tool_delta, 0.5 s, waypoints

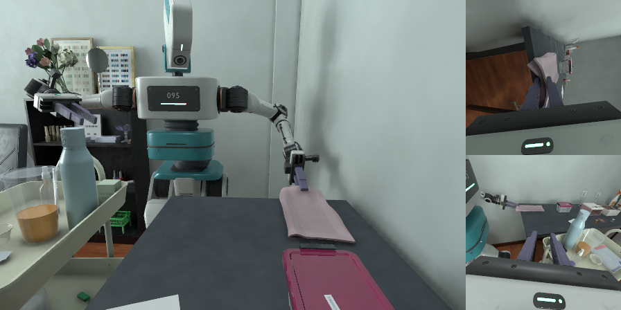R -470 72 825, 84 37 -39, -42 0 -91, 35. L 236 303 802, -5 31 -95, -2 -95 -31, 19. Camera 1072, 0 22 98, 100 -1 0

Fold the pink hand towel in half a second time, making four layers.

R500500500 L501489499501500500484
